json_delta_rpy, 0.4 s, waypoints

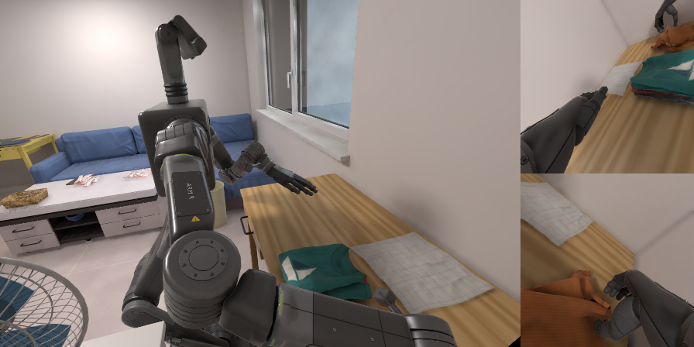R 421 -625 828, 0 1 -100, 100 1 0, 52, tips 15 13 124, 21 80 125, 4 81 125, -12 81 122, -28 83 109. L 328 -20 915, 15 -9 -98, -83 53 -18, 28, tips 56 -104 74, 26 -140 101, 4 -153 102, -17 -145 97, -40 -123 85. Base. Camera 97 -788 1362, 15 91 -39, 98 -20 -7

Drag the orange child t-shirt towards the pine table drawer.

{"right": {"position": {"x": 0.3, "y": -0.2, "z": -19.4}, "rotation": {"roll": -0.2, "pitch": 0.0, "yaw": 0.0}, "thumb": {"thumb_x": 0.1, "thumb_y": -0.3, "thumb_z": 0.0}, "index": {"index_x": 0.8, "index_y": -0.1, "index_z": 0.0}, "middle": {"middle_x": 0.2, "middle_y": 0.2, "middle_z": 0.0}, "ring": {"ring_x": 0.0, "ring_y": -0.2, "ring_z": 0.0}, "little": {"little_x": -0.1, "little_y": 0.4, "little_z": -0.1}}, "left": {"position": {"x": -0.2, "y": 0.1, "z": 0.1}, "thumb": {"thumb_x": 0.0, "thumb_y": -0.1, "thumb_z": -0.1}, "index": {"index_x": 0.5, "index_y": -2.1, "index_z": -3.3}, "middle": {"middle_x": -0.1, "middle_y": 0.0, "middle_z": 0.0}, "ring": {"ring_x": 0.1, "ring_y": 0.5, "ring_z": -0.3}, "little": {"little_x": -0.3, "little_y": -1.3, "little_z": -1.0}}}
